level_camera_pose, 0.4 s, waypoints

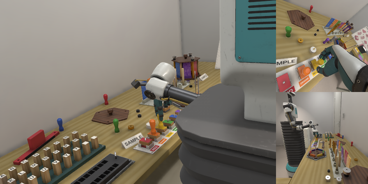R 45 461 1054, 0 100 -1, -4 1 100, 32, tips 15 23 124, 24 70 126, 6 70 125, -10 41 62, -22 40 57. Base. Camera 546, -3 32 95, 99 10 0
R511615514500600499496501600032t500500500i500500500m500500500r500500500l500500500 B500500500

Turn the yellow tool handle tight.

R511615513500600499421500561032r500500502l500500501
